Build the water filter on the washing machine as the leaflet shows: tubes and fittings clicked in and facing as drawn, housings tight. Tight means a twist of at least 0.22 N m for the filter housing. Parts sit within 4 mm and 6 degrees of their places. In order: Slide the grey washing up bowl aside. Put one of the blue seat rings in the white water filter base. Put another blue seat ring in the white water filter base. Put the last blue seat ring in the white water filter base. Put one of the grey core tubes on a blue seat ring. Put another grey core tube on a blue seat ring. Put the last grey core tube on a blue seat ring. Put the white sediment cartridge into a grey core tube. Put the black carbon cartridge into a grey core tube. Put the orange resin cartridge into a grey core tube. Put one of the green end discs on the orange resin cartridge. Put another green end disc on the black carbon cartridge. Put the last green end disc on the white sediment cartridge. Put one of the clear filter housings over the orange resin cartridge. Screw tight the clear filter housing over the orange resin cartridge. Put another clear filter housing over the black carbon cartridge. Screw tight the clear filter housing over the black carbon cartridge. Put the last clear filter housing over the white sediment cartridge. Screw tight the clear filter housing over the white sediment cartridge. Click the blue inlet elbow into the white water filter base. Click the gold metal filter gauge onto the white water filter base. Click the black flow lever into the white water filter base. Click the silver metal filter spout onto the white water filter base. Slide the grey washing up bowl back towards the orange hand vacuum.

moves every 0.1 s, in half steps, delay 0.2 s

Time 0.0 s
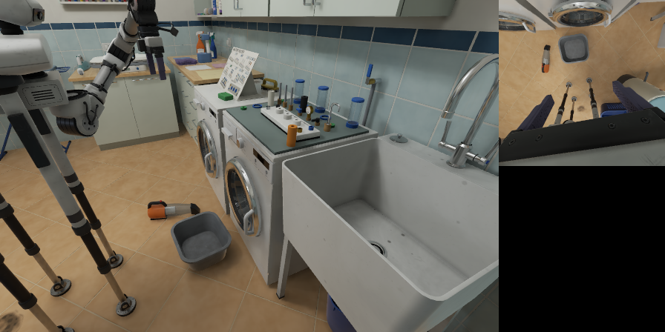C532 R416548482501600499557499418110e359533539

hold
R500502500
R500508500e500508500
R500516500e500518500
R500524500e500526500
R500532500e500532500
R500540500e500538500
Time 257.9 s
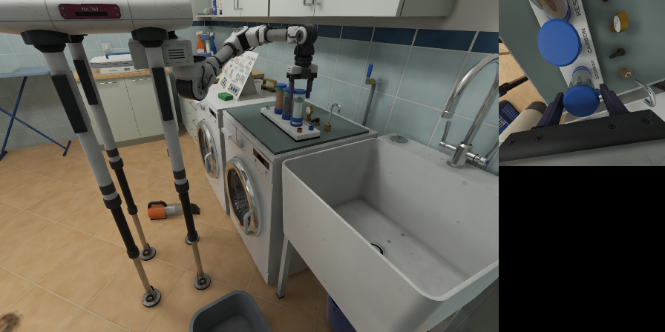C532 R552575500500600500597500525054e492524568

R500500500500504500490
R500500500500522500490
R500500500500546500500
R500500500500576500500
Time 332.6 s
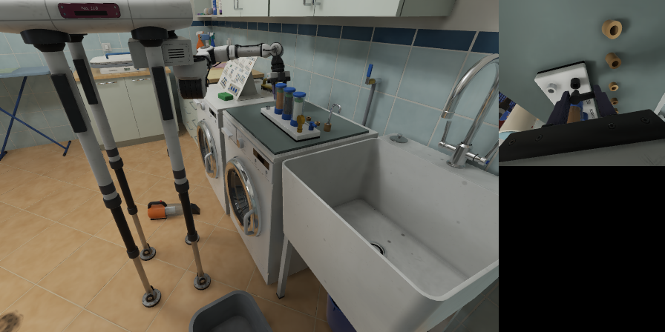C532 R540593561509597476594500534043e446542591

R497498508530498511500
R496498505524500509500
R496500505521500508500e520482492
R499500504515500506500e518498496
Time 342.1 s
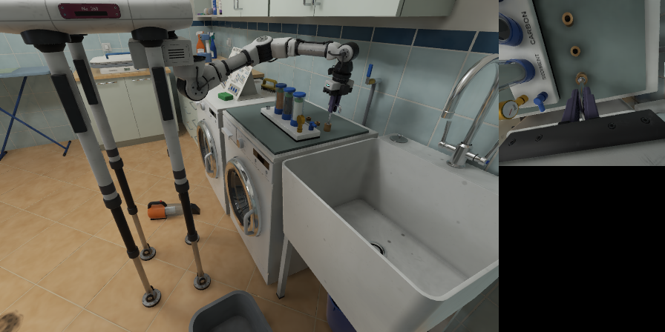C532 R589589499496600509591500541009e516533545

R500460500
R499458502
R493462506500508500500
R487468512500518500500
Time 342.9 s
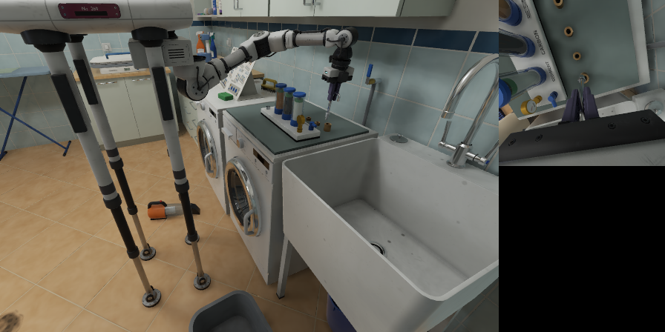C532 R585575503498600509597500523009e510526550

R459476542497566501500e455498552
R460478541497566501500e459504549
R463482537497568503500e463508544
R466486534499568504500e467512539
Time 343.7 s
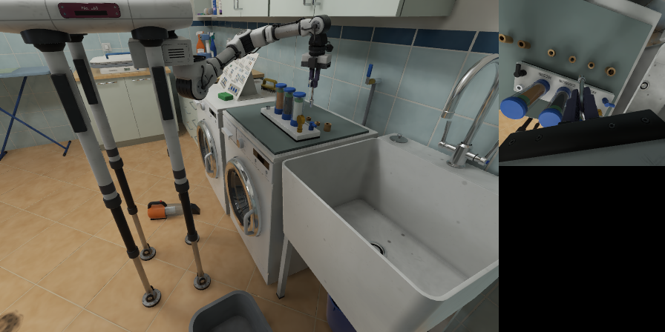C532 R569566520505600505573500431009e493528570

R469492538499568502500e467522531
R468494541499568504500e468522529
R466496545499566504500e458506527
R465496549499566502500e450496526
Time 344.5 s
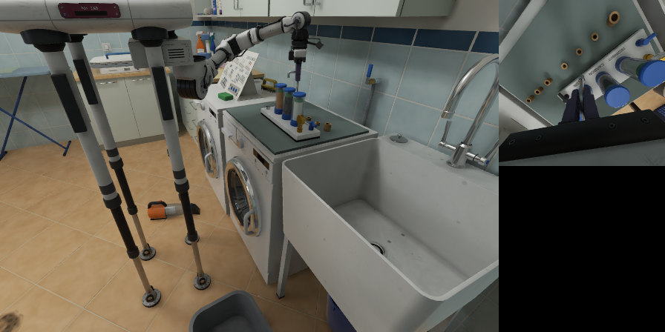C532 R554564538504600499479500402009e474532582

R445510546501566503500e435502521
R439512539501566503500e430496517
R437518528501562503500e431496513
R438522518501556503500e439510514
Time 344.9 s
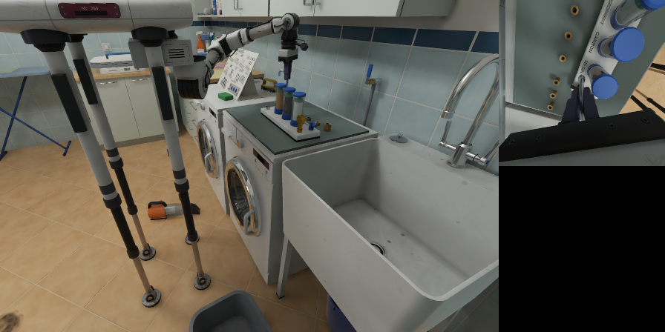C532 R542566549502600499434501425009e460533587

R443524509501546503500e445508510
R450524503501536503500e449498505
R464522500501524503500e465498502
R479520499500514500500e480506503
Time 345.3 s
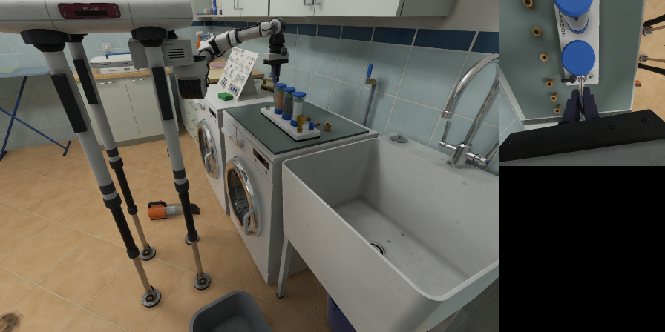C532 R529571553501600499410500456009e447534589

R492514499500506500500
hold
hold
R500498500
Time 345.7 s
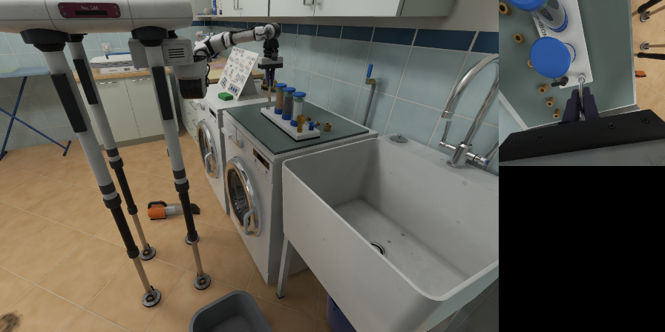C532 R525575552500600500406500465009e445535590

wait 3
R499502502
R496506505502500501500
R496508505504500501500
R497508503
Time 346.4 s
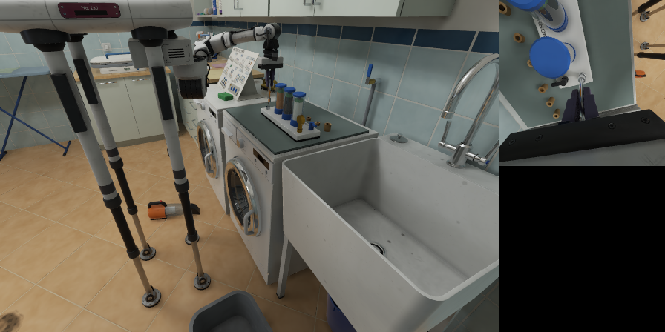C532 R525575553500600500407500464009e444535590

R499508502
R499510502
R500510500
R500510500
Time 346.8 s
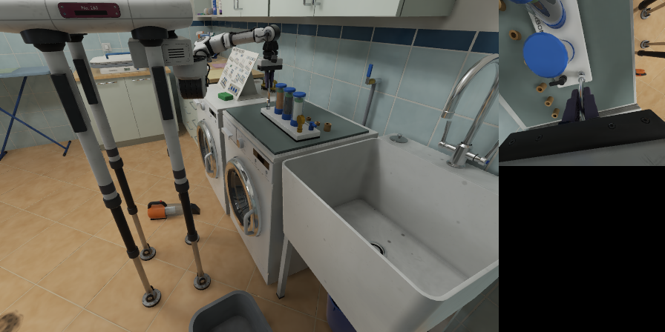C532 R525577553500600502407500464009e444536590

R500512500
R500512500
R500512500
R500510500
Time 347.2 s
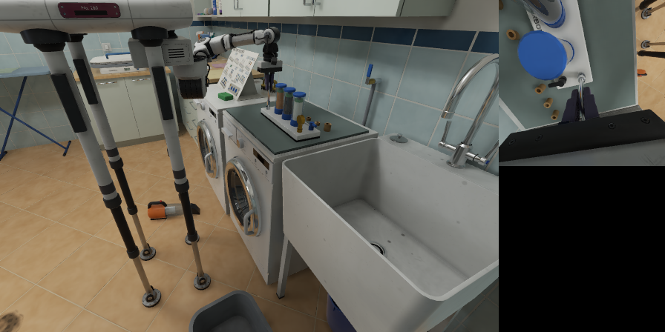C532 R525579553500600501407500464009e444537590

R500510500
R500514500
R500518500
R500522500
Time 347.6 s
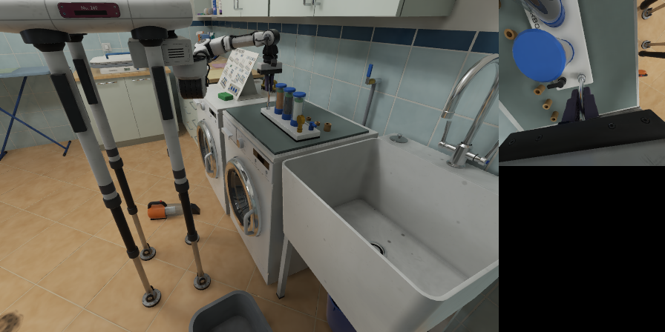C532 R525580553500600501407500464009e444538591

R502502501
R500500500
hold
hold
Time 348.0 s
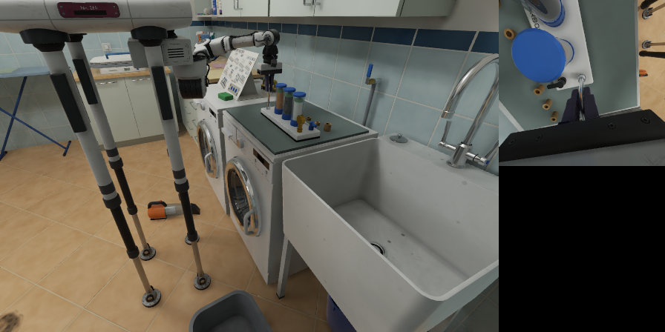C532 R525581554500600501407500464009e444538591

hold
hold
R501498498
R501496498
hold
hold
R500500500
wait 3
R500500500500500500524
hold
hold
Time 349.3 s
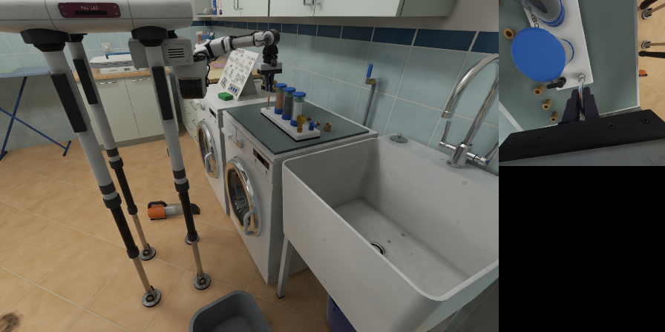C532 R525581554500600501407500464009e444539591

hold
hold
hold
R500492500
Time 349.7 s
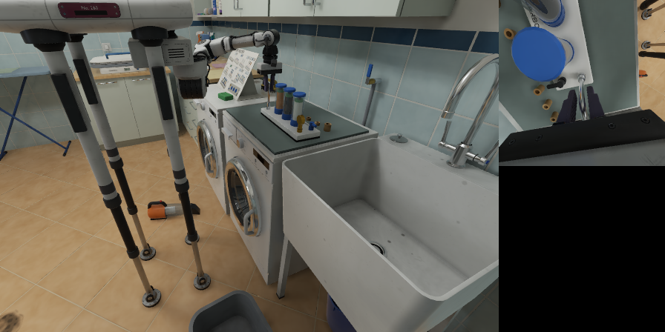C532 R525581554500600501407500464033e444539591

R501472498
R501454498502500501500
R498446499
R494446498e499470491
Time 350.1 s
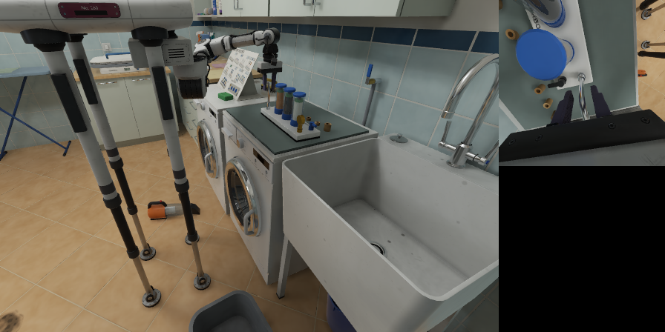C532 R525576553500600501407500464033e445536590

R486452493e490472492
R470456483e479476492
R453452472e471478492
R440444465e463476491
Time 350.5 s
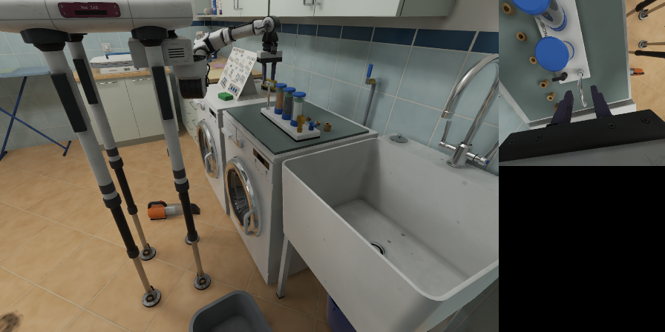C532 R522565552500600502407500464033e443530588

R437442462498502499500e462474488
R443446464e466476488
R452454469e474480488
R460464477e480484491
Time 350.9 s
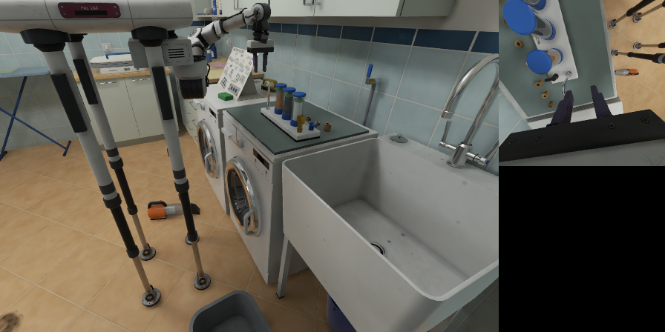C532 R510553545501600501406501465033e435525586

R471476481e483488494
R480488486499498502500
R489496494
hold
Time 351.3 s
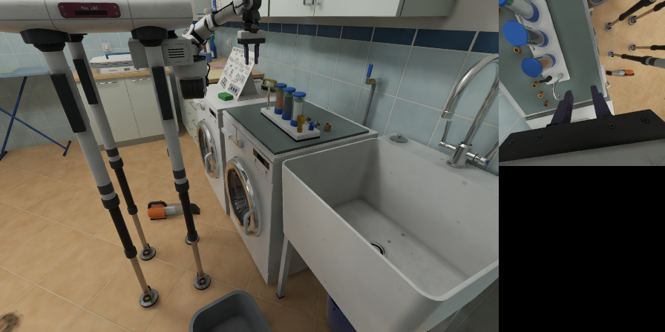C532 R502546540501600501406501465033e431522584

hold
hold
B496500501
B489500502
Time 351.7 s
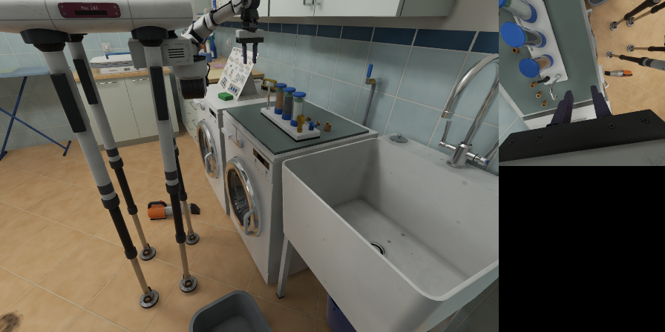C532 R501546539500600501407500465033e431522584

B479501504
B469501506
B461501508
B454501510
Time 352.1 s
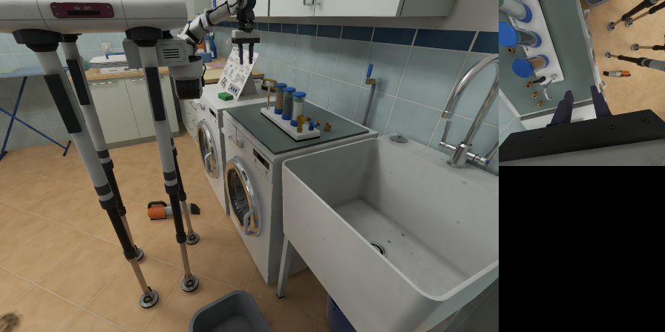C532 R493546538500600501407500463033e422522582

B447501511
B441501512
B437501513
B434501513
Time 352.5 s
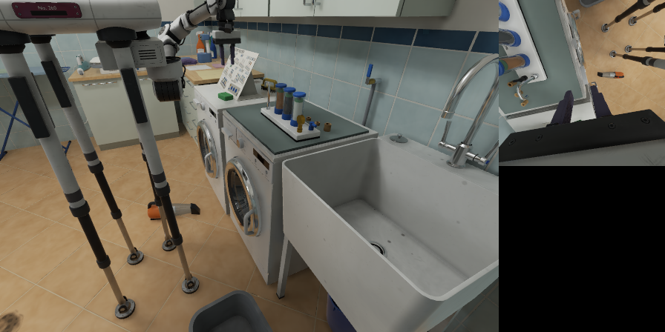C532 R470546533500600501408500460033e397522575

B432501513
B431501514
B433501514
B435501513
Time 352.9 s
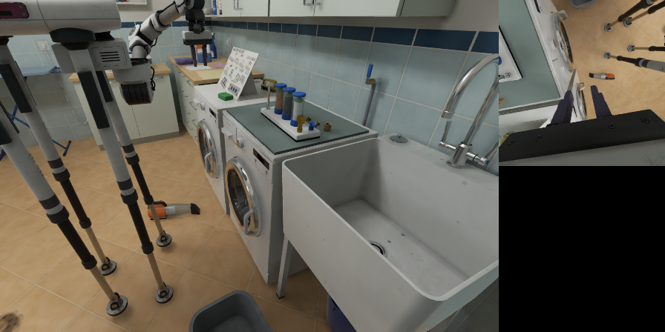C532 R440546525500600501410500457033e366522564

B439501512
B443501512
B449501511
B456501509
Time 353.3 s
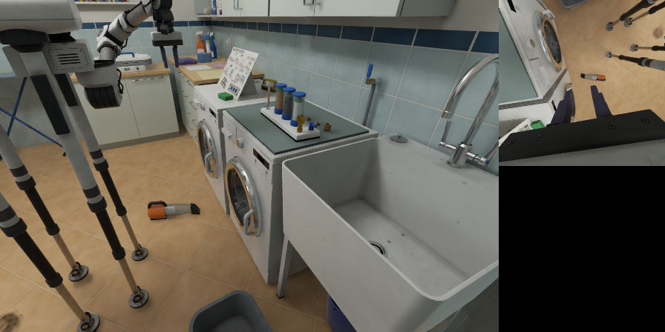C532 R413546517500600501412500453033e337522553

B465501507
B473501505
B482500504
B491500502
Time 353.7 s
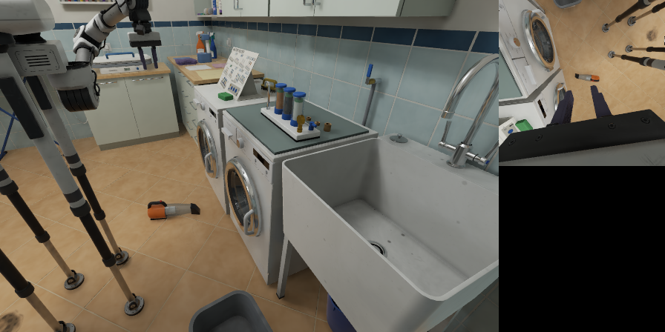C532 R396546512500600501413500451033e320522546

hold
hold
hold
hold
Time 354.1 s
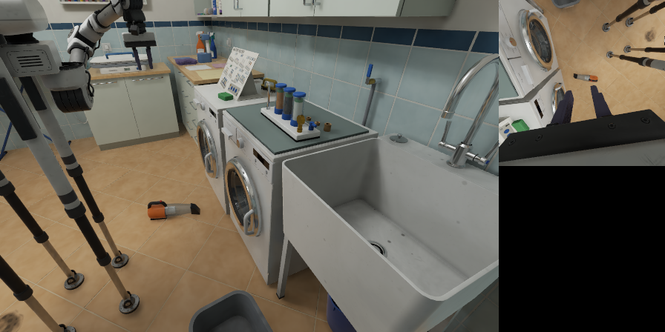C532 R395546512500600501413500451033e318522545

hold
hold
hold
R500504500
R500510500e500510500
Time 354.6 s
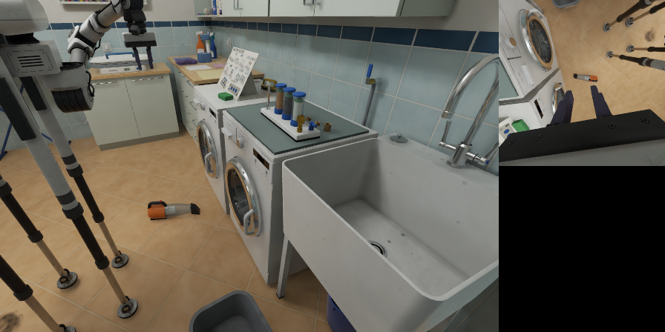C532 R395546512500600501413500451033e318522545

R500518500e500520500
R500524500e500526500
R500528500e500530500
R500536500e500536500
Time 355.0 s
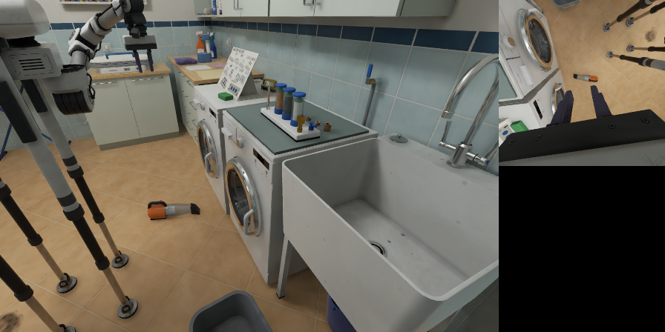C532 R394550512500600501413500451033e318526545

R500542500e500540500
R500546500e499544502
R500548500e499546502
R500550500e499546502
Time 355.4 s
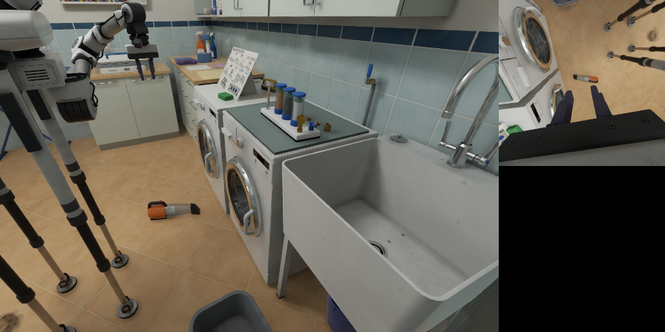C532 R394559512500600501413500451033e318534546

R500544500e500542500
R500542500e500542500
R500540500e500542500
R500540500e500542500
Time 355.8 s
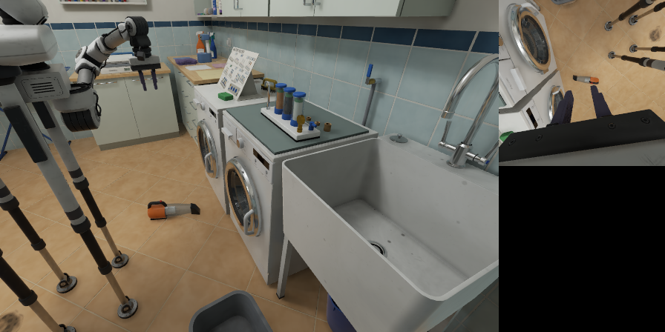C532 R394569512500600501413500451033e318544546

R500542500e500542500
R500544500e500542500
R500540500e500540500
R500538500e500538500
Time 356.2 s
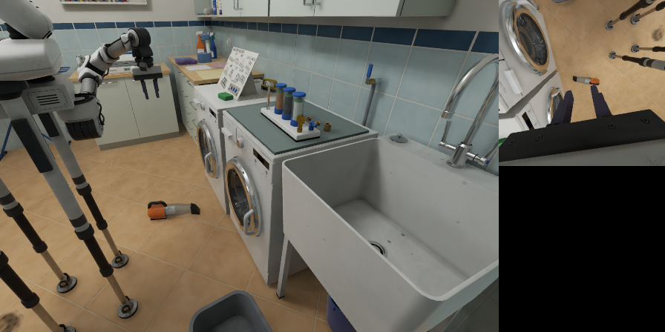C532 R394578512500600501413500451033e318553546

R500536500e500538500
R500538500e500538500
R500538500e500538500
R500540500e500538500
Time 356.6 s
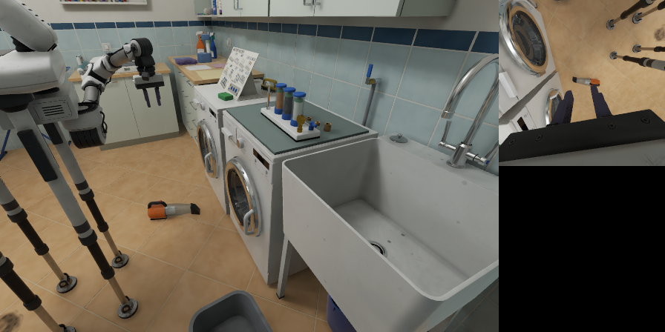C532 R394587512500600501413500451033e318562546

R500540500e500540500
R500538500e500540500
R500538500e500540500
R500538500e500540500
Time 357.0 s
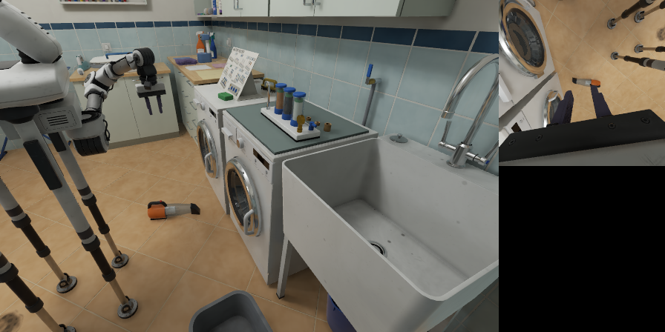C532 R394595512500600501413500451033e318570546

R500540500e500540500
R500540500e500538500
R500538500e500538500
R500538500e500538500
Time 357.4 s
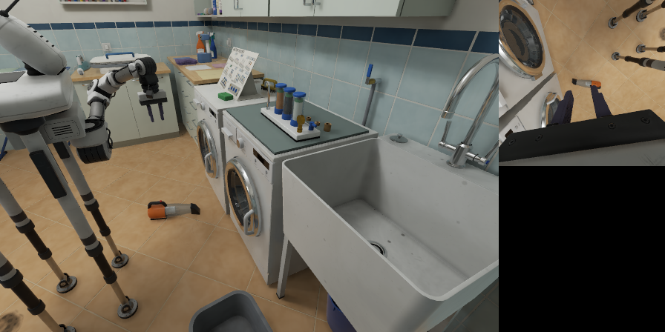C532 R394604512500600501413500451033e318579546

R500538500e500538500
R500538500e500538500
R500538500e500538500
R500540500e500538500
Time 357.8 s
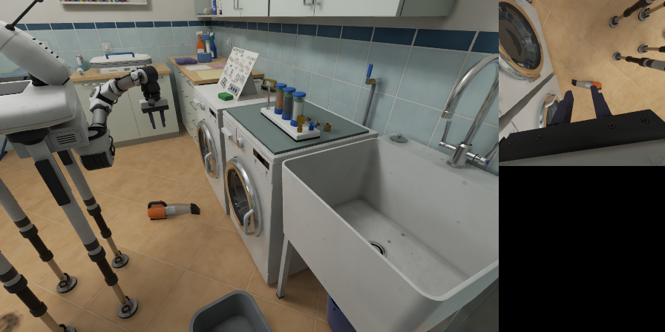C532 R394612512500600501413500451033e318587546

R500538500e500538500
R500536500e501538498
R500540500e500540500
R500540500e500540500
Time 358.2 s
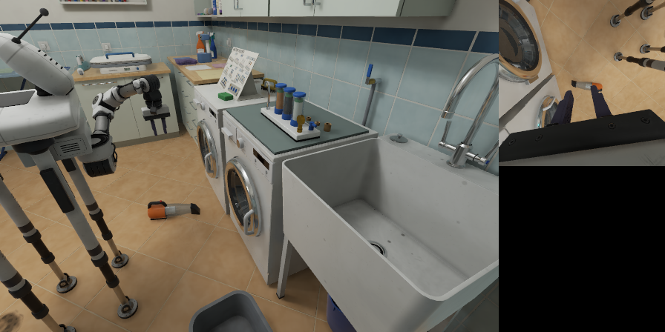C532 R394621512500600501413500451033e318596546

R500538500e500540500
R500540500e500540500
R500540500e500540500
R500540500e500540500
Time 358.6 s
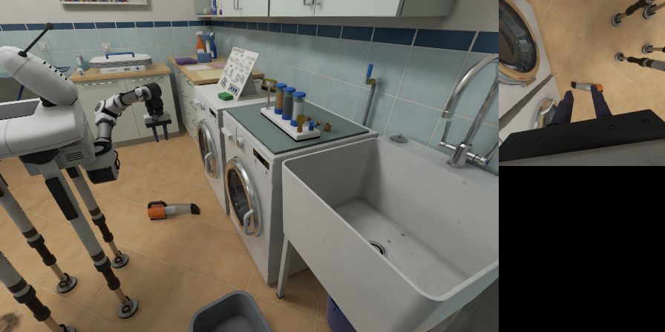C532 R394629512500600501413500451033e318605546

R500540500e500540500
R500540500e500540500
R500538500e500540500
R500534500e501538498
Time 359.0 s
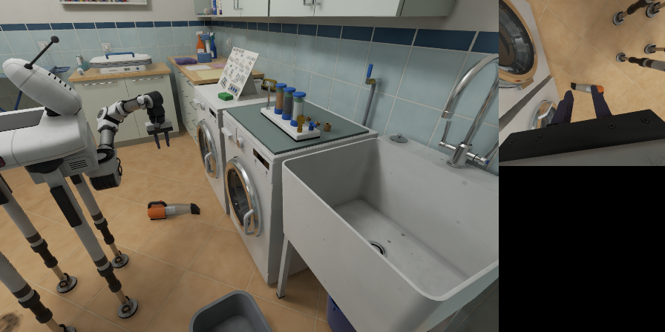C532 R394638512500600501413500451033e318613546

R500530500e502534496
R500524500e501526498
R500516500e500518500
R500510500
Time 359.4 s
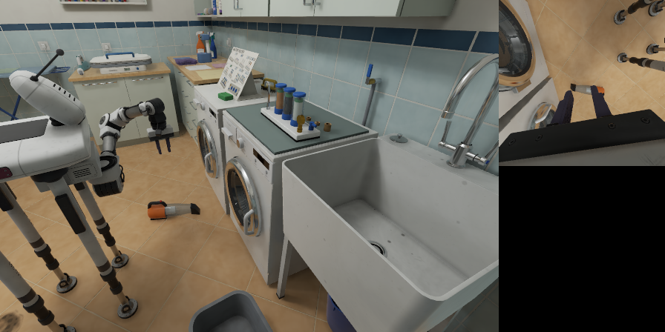C532 R394645512500600501413500451033e318621545

hold
hold
hold
R508510486500494500531
R516518470500486500500
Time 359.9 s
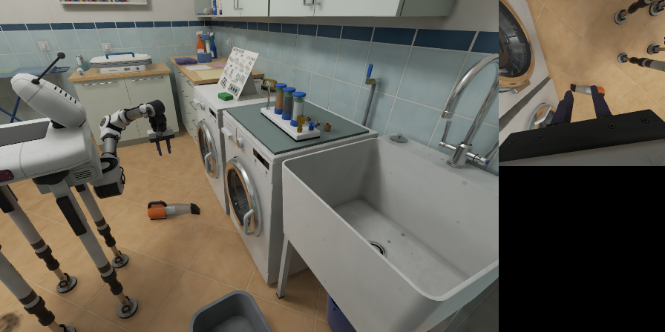C532 R394646512500600501413500451033e318622545

R528528454498480499500
R534538441498474499500e547492505
R542548432498468499500e570502513
R547552423497464496500e591514518
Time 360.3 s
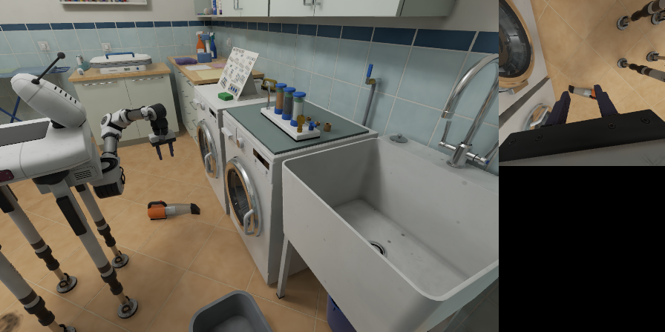C532 R399651504500600500419500441060e325619545

R548554421497464496500e597514515
R548556421497466496500e604518509
R548558421499466497500e612524504
R547558423499466497500e614528496
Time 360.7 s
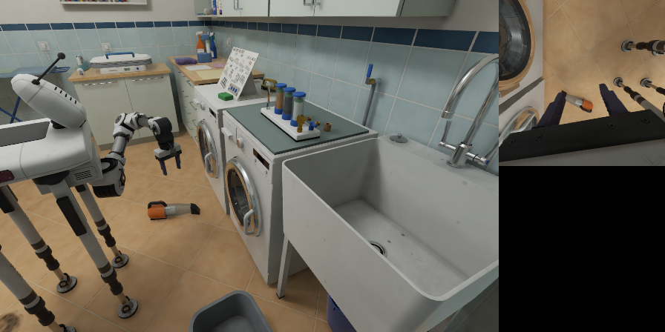C532 R409662487501600499437500422064e346621548

R547560423497468496500e618540489
R547560423497468496500e613536482
R546562425499468497500e607530472
R545562427499468497500e602530465
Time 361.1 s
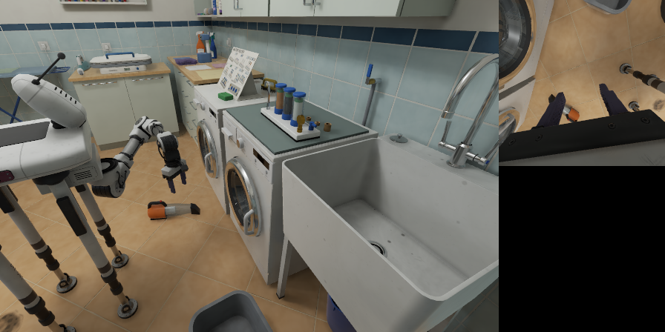C532 R419675470503600499459500409064e371628545

R545566427497470496500
R545566427497470496500
R546566429500470496500
R545568431500472496500
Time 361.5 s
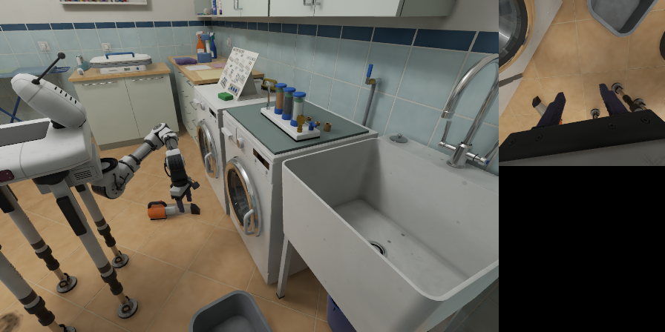C532 R429689454504600499481500402064e392632536

R542572432499472497500e570514438
R542574432499472497500e567518436
R543574435500474496500e563526434
R542574436500474496500e559534434
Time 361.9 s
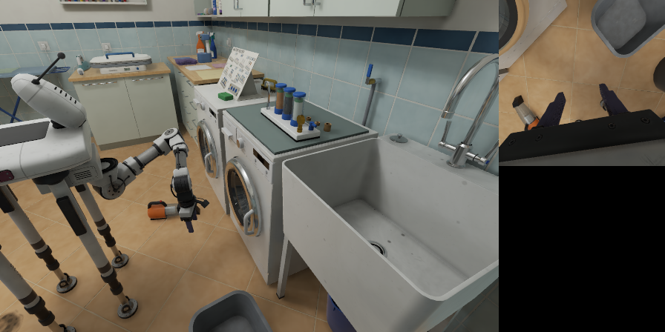C532 R438705439506600501503500400064e408634522

R541578438499476497500e554542434
R539580442499476497500e549546436
R538582443499476497500e544548433
R535584444499478497500e537552436
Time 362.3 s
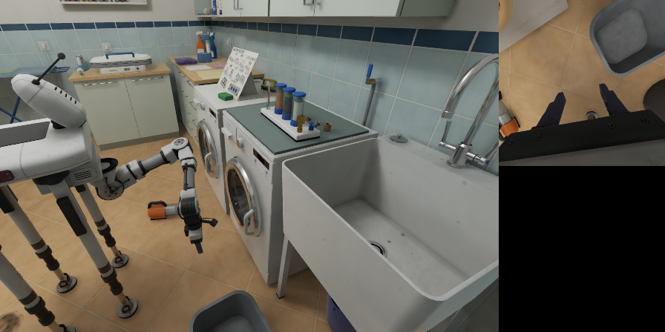C532 R446721425507600502522500402064e420643507

R533588448499480497500e532558438
R533592452500482496500e527562439
R530594457501484498500e521562441
R526596462501486498500
